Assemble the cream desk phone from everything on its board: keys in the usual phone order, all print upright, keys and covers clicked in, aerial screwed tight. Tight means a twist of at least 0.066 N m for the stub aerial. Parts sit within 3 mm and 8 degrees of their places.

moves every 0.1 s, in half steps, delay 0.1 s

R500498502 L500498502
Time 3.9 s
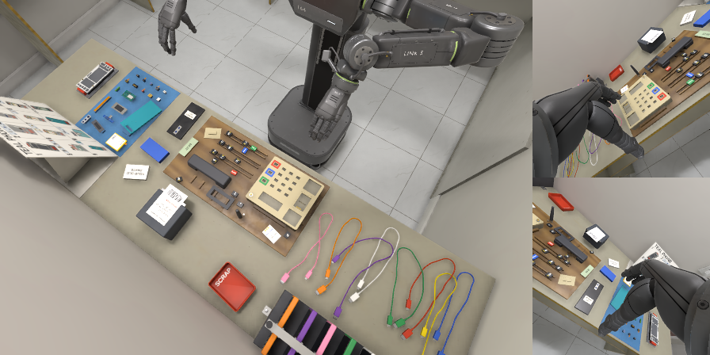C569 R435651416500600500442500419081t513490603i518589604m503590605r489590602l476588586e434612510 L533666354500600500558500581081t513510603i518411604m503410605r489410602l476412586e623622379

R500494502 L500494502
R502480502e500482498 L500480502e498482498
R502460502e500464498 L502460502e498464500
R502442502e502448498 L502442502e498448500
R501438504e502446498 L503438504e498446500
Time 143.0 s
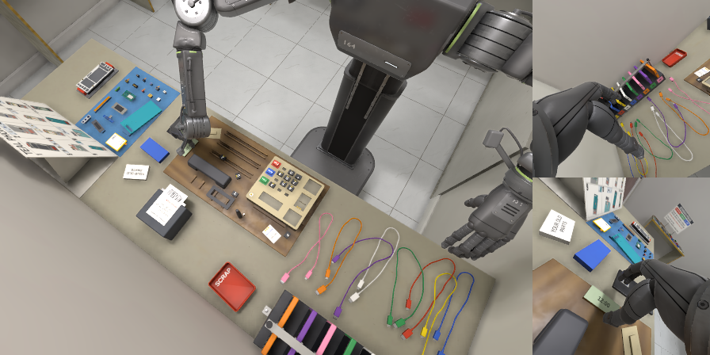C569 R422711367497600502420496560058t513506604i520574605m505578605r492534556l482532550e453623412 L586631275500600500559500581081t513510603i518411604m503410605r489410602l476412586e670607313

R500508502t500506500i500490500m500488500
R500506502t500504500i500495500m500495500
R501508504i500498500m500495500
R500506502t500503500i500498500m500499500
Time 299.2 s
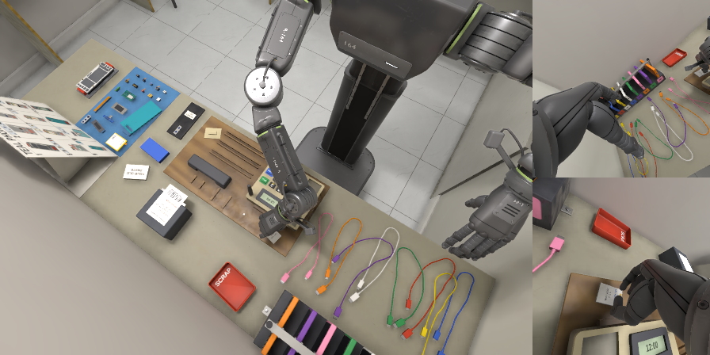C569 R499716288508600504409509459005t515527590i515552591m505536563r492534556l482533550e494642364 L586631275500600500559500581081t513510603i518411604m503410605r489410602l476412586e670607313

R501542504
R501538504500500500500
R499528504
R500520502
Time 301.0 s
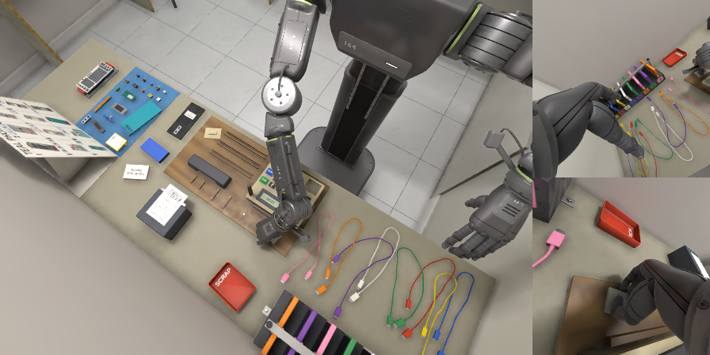C569 R496725284508600503409509459005t515527590i515553592m505536563r492534556l482533550e506648362 L586631275500600500559500581081t513510603i518411604m503410605r489410602l476412586e670607313

R499482504
R499480504
R499478504500498500500t499494500i499506500
R499476504498492502500t499488500i499511500
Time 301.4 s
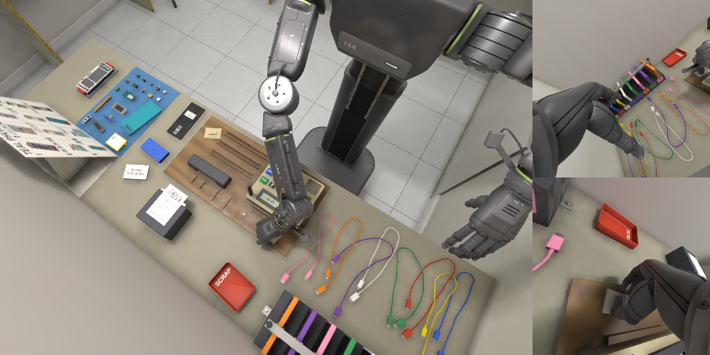C569 R496722284508600503409509459005t515527591i515553592m505536563r492534556l482533550e504647363 L586631275500600500559500581081t513510603i518411604m503410605r489410602l476412586e670607313

R498470502497480505500t497486500i498514499
R496466503496462509500t498489500
R495470503494452511500
R493484506492450510500t500498500
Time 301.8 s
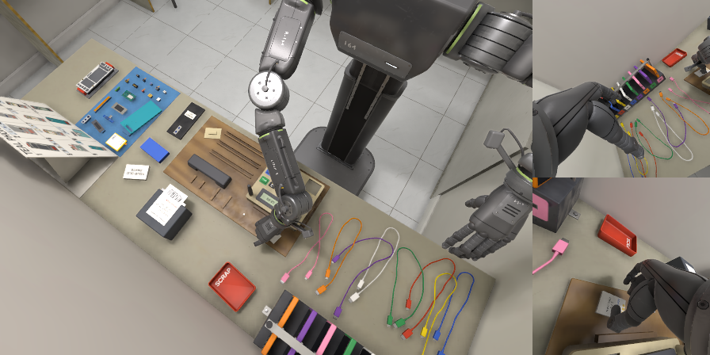C569 R496718284504600503415505447027t512512591i513567591m505536563r492534556l482533550e497646365 L586631275500600500559500581081t513510603i518411604m503410605r489410602l476412586e670607313

R493496506493460507500
hold
hold
hold
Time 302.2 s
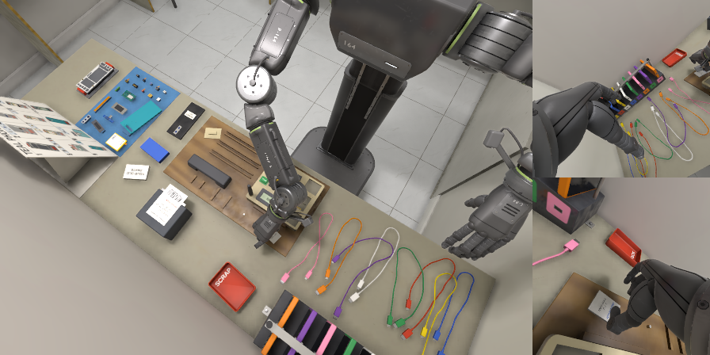C569 R494717284499600500428499431028t512511591i513568591m505536563r492534556l482533550e490645369 L586631275500600500559500581081t513510603i518411604m503410605r489410602l476412586e670607313

R500498502
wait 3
R498498502
R498496502
hold
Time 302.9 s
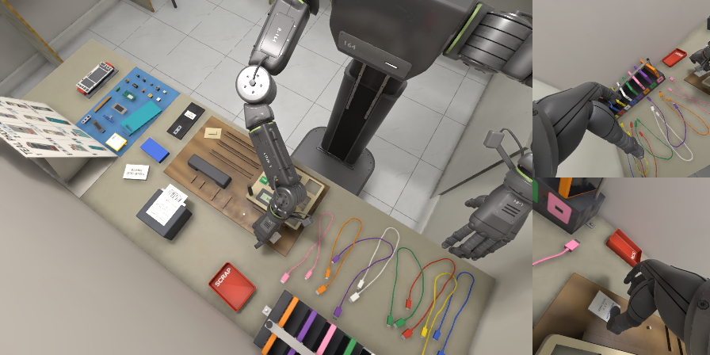C569 R494717284499600500428500430028t512511591i513568591m505536563r492534556l482533550e489645369 L586631275500600500559500581081t513510603i518411604m503410605r489410602l476412586e670607313

hold
hold
R499506506500492500500
R498514509500484498500
R498528509
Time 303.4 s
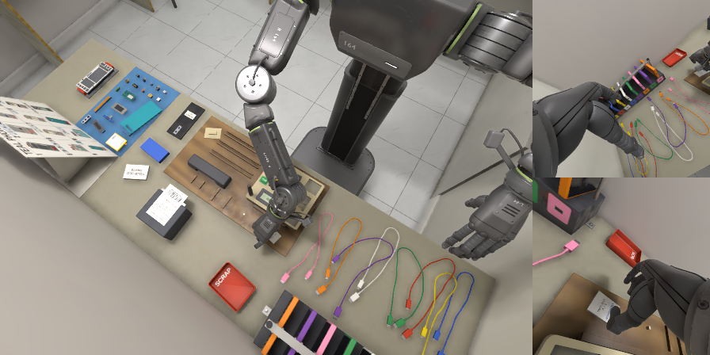C569 R494717284499600500429500430028t512511591i513568591m505536563r492534556l482533550e489645369 L586631275500600500559500581081t513510603i518411604m503410605r489410602l476412586e670607313

R497534507
R499536504500496500500
R499530504e519510494
R501522504e517506494
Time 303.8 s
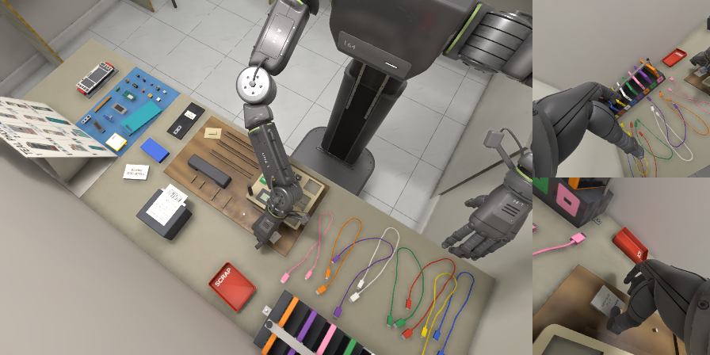C569 R494722285500600500433500425028t512511591i513568591m505536563r492534556l482533550e490648370 L586631275500600500559500581081t513510603i518411604m503410605r489410602l476412586e670607313

R501516504t501503499i500497500e513504495
Rt501506499i500495500
Rt502505500i501495500
Ri500495500
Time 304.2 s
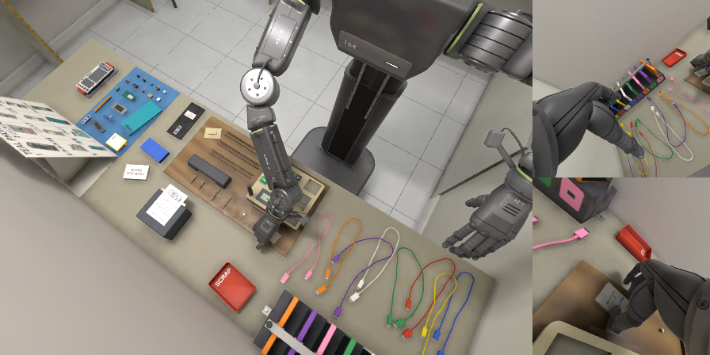C569 R494725285500600500434500425025t512513590i513565591m505536563r492534556l482533550e492648369 L586631275500600500559500581081t513510603i518411604m503410605r489410602l476412586e670607313

Ri500495500
Rt501503500i500495500
Rt500498500i500495500
Rt500497501i500495500
